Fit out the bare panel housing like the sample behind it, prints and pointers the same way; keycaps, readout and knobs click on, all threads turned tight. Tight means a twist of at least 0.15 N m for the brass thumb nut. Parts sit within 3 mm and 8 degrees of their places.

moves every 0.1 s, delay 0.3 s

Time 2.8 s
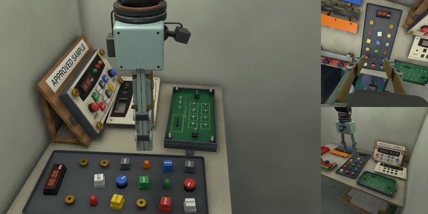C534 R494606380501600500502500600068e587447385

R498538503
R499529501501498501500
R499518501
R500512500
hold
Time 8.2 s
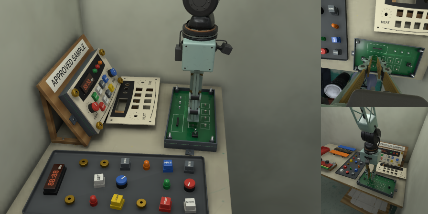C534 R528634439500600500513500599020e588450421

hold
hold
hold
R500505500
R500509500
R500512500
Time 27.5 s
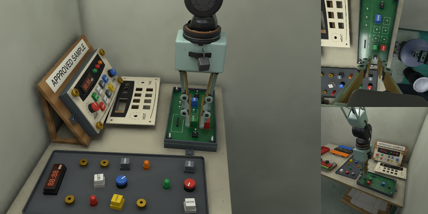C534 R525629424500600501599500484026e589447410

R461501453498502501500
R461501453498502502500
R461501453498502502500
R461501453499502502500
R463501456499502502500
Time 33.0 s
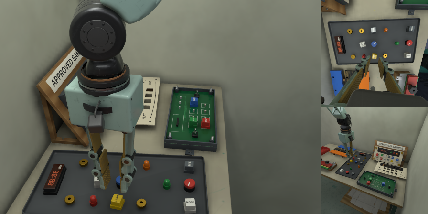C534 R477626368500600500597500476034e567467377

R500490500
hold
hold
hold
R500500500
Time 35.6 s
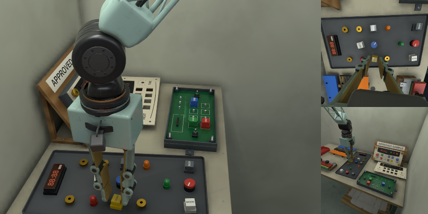C534 R477639368500600500597500476034e562473377

hold
hold
R500492500
R500485500
R500483500
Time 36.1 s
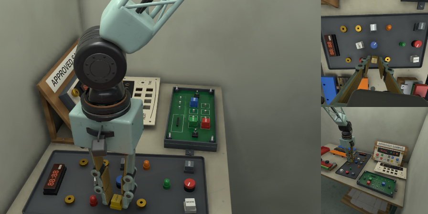C534 R477641368500600500597500477034e561474377

R500489500
R500495500
hold
hold
hold
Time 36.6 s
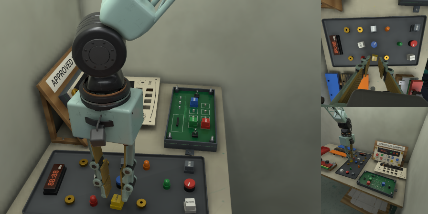C534 R477635368500600500597500477034e564471377

R500492500
R500483500
R500473500
R500469500
R500470500
R501474500
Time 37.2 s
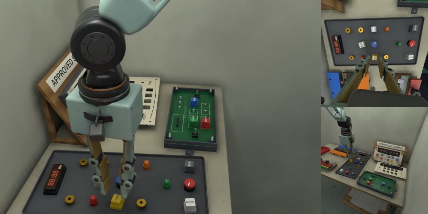C534 R477631368500600500597500477034e565469377

R500483500
R500490500
R499495500
hold
hold
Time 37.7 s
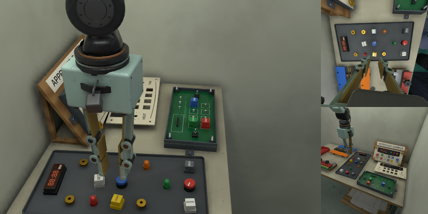C534 R477618368500600500597500477034e571462378

hold
hold
R500508500
R500517500
R500527500500501500500
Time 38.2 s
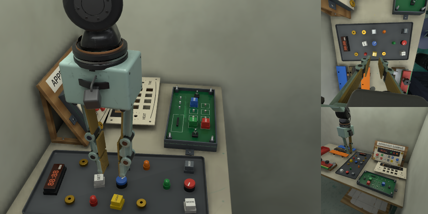C534 R477616368500600500597500477034e572462378

R500531500
R500531500
R500526500
R501516500
R500510500
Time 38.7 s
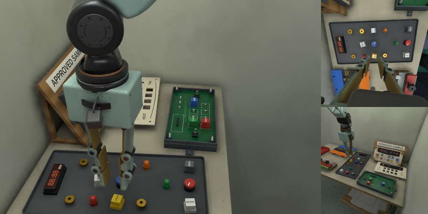C534 R477628368501600500597499476034e567467377

R500504500
hold
hold
hold
R500507500
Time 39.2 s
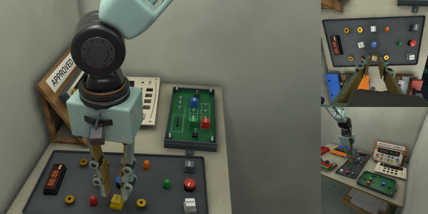C534 R477635368500600500597500476034e564471377

R500513499
R500515499
R501511500
R501507500
R500504500
hold
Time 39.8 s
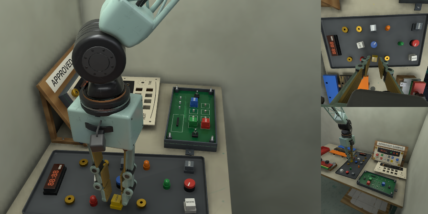C534 R477639367500600500597500476034e562473377

hold
hold
R500491500
R500484500
R500483500
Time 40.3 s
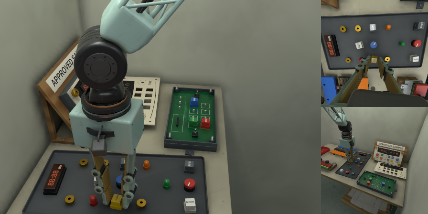C534 R477641367500600500597500476034e561474377

R500490500
R500495500
hold
hold
hold
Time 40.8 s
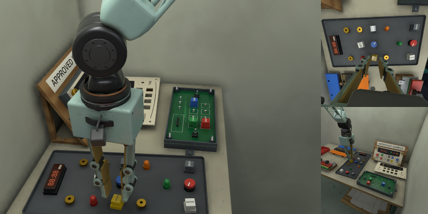C534 R477635367500600500597500476034e564471377

R499507500
R499514501
R499517501
R500512500
R500507500
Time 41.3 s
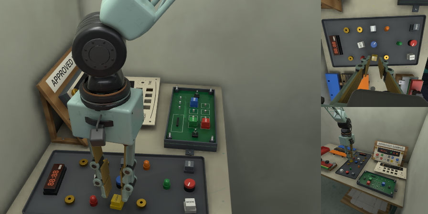C534 R477636367500600500597500476034e564471377

R500503500
R500501500
hold
hold
hold
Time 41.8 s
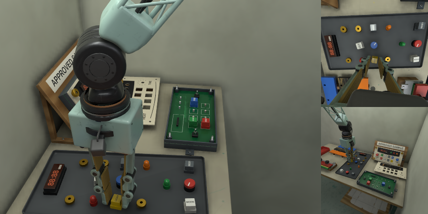C534 R477641368500600500597500476034e561474377

R500500500500500500477
hold
hold
hold
hold
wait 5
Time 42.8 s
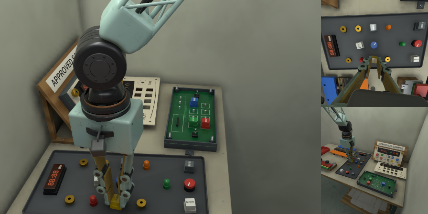C534 R477641368500600500597500476021e561474377

R500494500
R500485500
R503473505
R508464513500499500500
R517468526
R526482541500498499500
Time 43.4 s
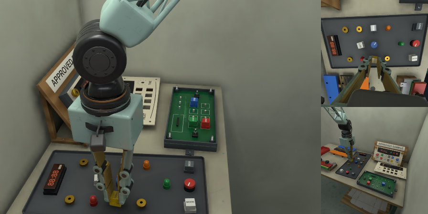C534 R477637368500600500597500476020e562473377

R531496551
R534500555500499498500
R535500555501499499500
R534500555501498499500
R534500554501498498500
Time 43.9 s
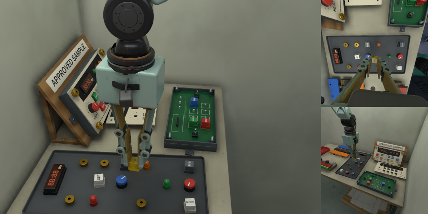C534 R489626386499600499598501478020e573460387

R534500555502498498500
R533501554
R534500554502499498500
R534500554501498498500
R534501555
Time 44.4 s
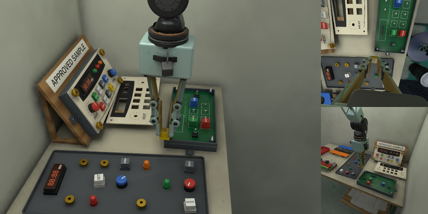C534 R508626415498600499598501482020e583451404

R534500555502499499500
R533501555502498499500
R533501552
R531502550502499498500
R526505542502499498500
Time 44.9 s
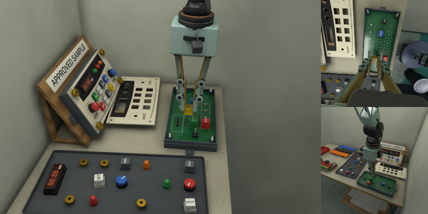C534 R526626443498600499599501484020e592446421

R519512532502499499500
R512516520
R506515510
R501510503
hold
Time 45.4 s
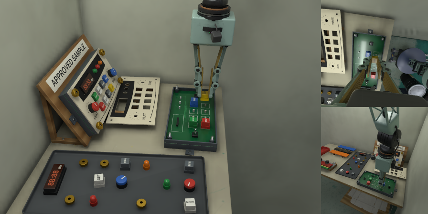C534 R540630464499600499599501487020e599446436

hold
hold
hold
R501504500
R501507500
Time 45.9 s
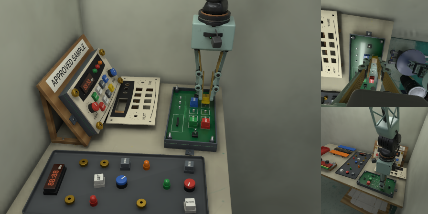C534 R541633466500600500599500487020e597448437

R501509500
R500508500
R500510500
R500511500
R500511500
R500513500
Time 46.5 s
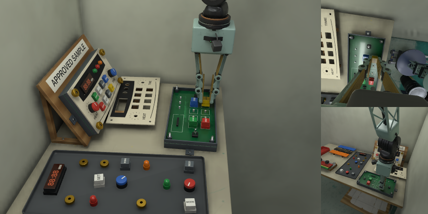C534 R541636466500600500599500486020e595450439

hold
hold
R500508500
R500504500
R500501500
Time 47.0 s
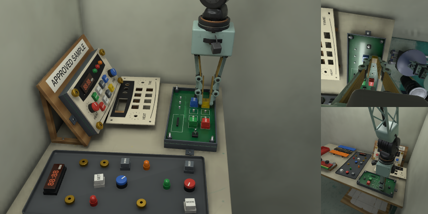C534 R541637466500600500599500486020e594451439

R500499500
R500498500
hold
hold
hold
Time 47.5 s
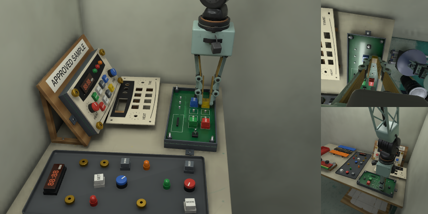C534 R541637466500600500599500486020e594451439

R500498500499499500510
R500498500500500500505
hold
hold
R499495499
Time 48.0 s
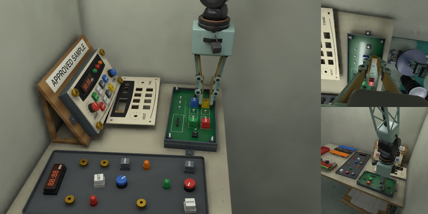C534 R541637466500600499599500487022e594451439

R496486496
R485482488500499500500
R470486477
R457492467500499499500
R450497461500499500500
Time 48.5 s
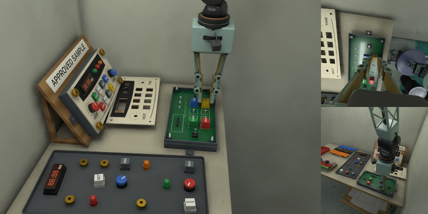C534 R540634465500600500599500486026e596449437

R448500459500498501500
R448501459
R448500459499499501500
R448501459499499501500
R448501459499498502500
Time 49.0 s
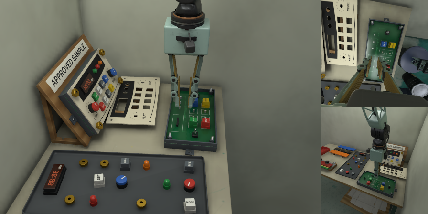C534 R518630449501600501599499489026e587452425

R448501459
R448501459499498502500
R448502459
R447501459
R447500460499499503500
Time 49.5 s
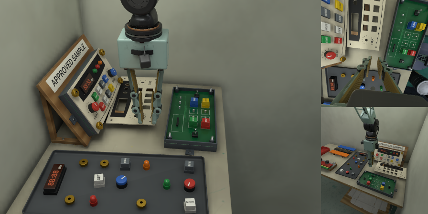C534 R491629428502600501600498491026e572462412

R448501460499498503500
R448502459499498502500
R449502460
R451503463499499502500
R458504468499498503500
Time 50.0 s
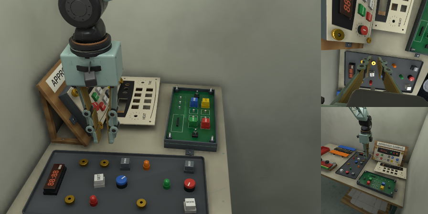C534 R463629407502600501600498493026e558477399

R465509474
R477512483
R487513492
R495509498
hold
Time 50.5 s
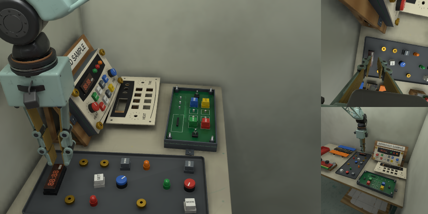C534 R439631388502600501600498496026e545498389

R500501501
hold
hold
hold
R500500500500500500514
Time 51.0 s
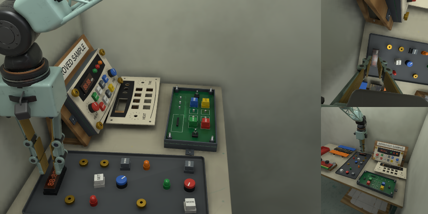C534 R436634386500600500600500496026e543501388

hold
hold
hold
R500501500
R500507500
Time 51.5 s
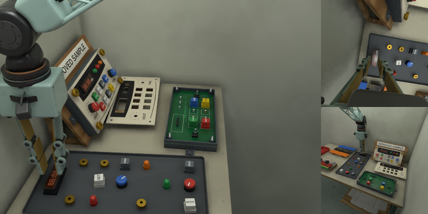C534 R436635386500600500600500496037e544501388

R500513500
R500515500
R501512500
R501507500
R500503500
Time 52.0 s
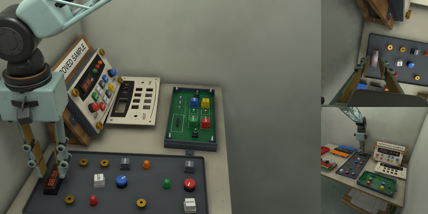C534 R436638386500600500600500496040e543503388

hold
hold
R500500500500500500477
hold
hold
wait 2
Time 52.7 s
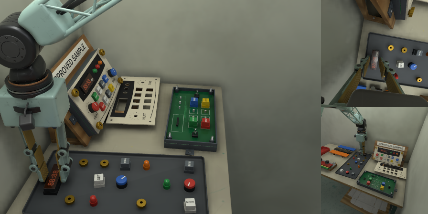C534 R436641386500600500600500496040e542504388

hold
R500495500
R500486500
R503474503
R510465507500501500500
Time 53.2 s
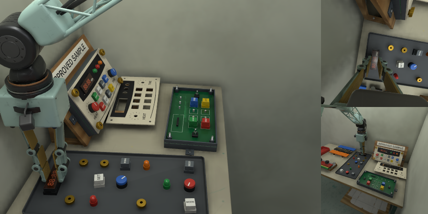C534 R436641386500600500600500496026e542504388

R522468516
R537480526499501499500
R546494534499502499500
R550499537
R550499536500502498500
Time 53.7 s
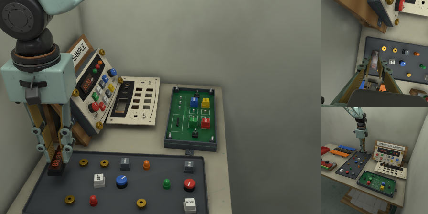C534 R443627391498600501600502495026e548493390

R550500536501502497500
R550500536
R549500536501501497500
R549500537
R550500537500502497500
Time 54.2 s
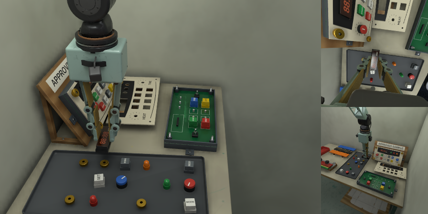C534 R469626409498600499600502492026e563471401

R550500536
R549500536501502498500
R547500535
R545502533501501498500
R537506527
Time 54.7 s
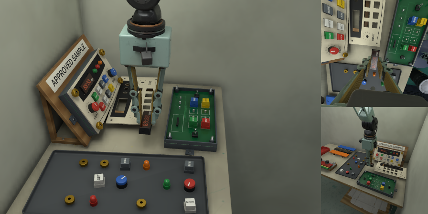C534 R496626428498600499599502489026e576458412

R526513520501501497500
R515515512
R507514506
R502509501
R500504500
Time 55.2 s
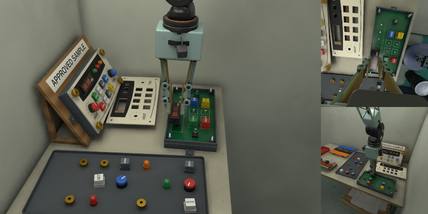C534 R515630441499600499599501487026e586452421

hold
hold
R500503500
R500507500
R500509500
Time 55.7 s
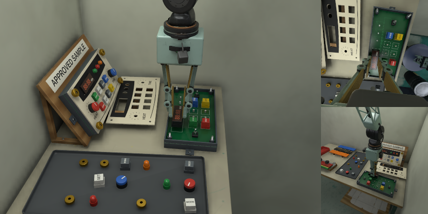C534 R516633442500600500599500487026e584454422

R500508500
R500509500500500501500
R500511500
R500512500
R500514500
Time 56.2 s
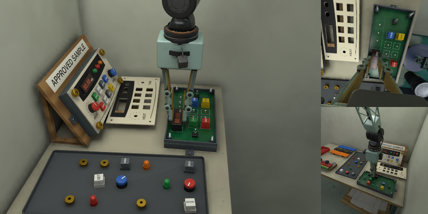C534 R516636442500600500599500487026e582455422

hold
hold
R500509500
R500503500
R500500500
R500498500
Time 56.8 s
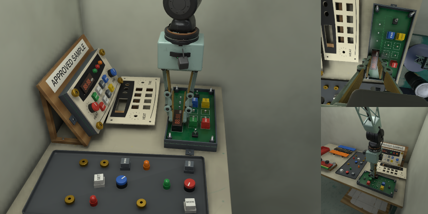C534 R516637442500600500599500487026e581456423

hold
hold
R500498500500500500510
R500498500500500500506
hold
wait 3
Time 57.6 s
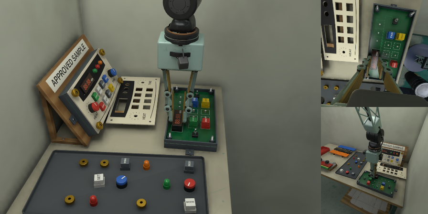C534 R516637442500600500599500487028e582456423

R499495498
R496487496
R489483486
R478486473500498500500
R468492461500497500500
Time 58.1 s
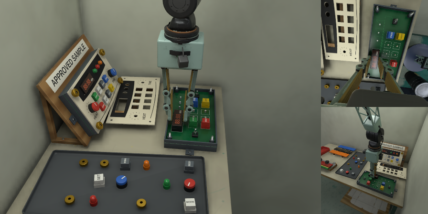C534 R516635442500600500599500487033e582455422

R463497455500497499500
R461500452500496500500
R460501451499496501500
R462501453499496501500
R463501456499496501500
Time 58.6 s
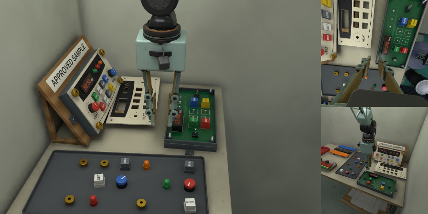C534 R501630425501600501600499491033e579456412

R469504462499497501500
R476508471499498502500
R484511482
R492512491
R498508498
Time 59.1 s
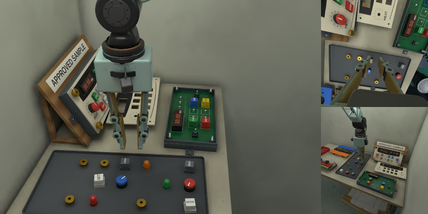C534 R482630402502600501600498497033e568465398

hold
hold
hold
hold
R500508500
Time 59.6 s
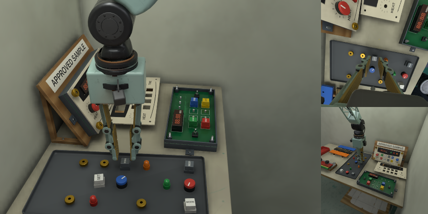C534 R479635399500600501600500498033e565469395

R500514499500499500500
R500516500
R500511500
R500506500
R500504500
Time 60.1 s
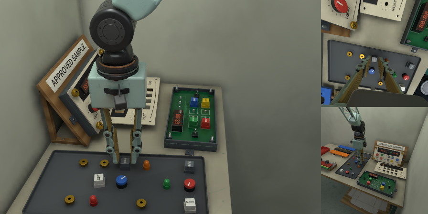C534 R479639399500600500600500499033e564470395

hold
R500501500
hold
hold
R500500500500500500478
hold
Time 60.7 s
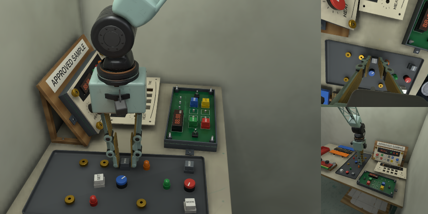C534 R479641399500600500600500499033e562472395

hold
hold
hold
hold
R500498500
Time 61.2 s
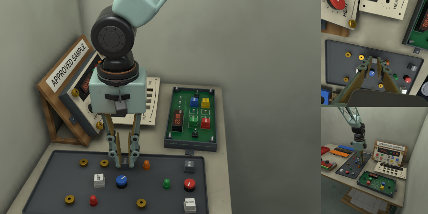C534 R479641399500600500600500499021e562472395

R500489500
R501479501
R507468508500501500500
R514464518500502500500
R527474532499503499500
R536489544499503499500
